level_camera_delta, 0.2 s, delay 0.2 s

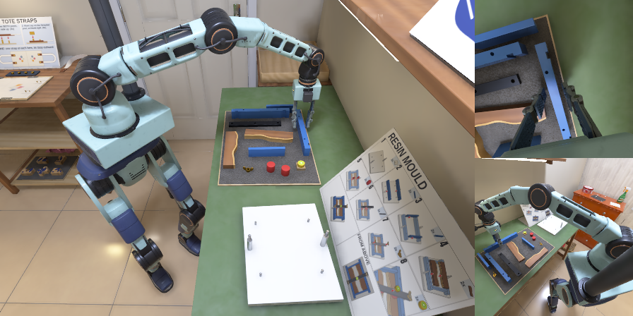R 239 658 877, 1 100 0, 100 -1 -2, 41. Base. Camera 709, -3 70 72, 100 4 0

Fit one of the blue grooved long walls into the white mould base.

R500504500500500500500
